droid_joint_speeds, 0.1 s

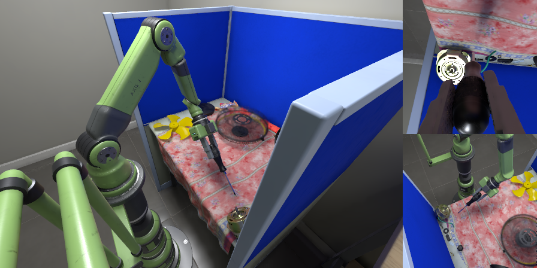R joints -16 42 118 -75 64 118, 338 -70 148, -2 -72 -69, 94 23 -26, 31. Camera 47 -410 646, 42 63 -65, 83 -56 0

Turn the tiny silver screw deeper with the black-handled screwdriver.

[0.20, -0.20, 0.11, 0.01, 0.00, -1.32, 1.00]
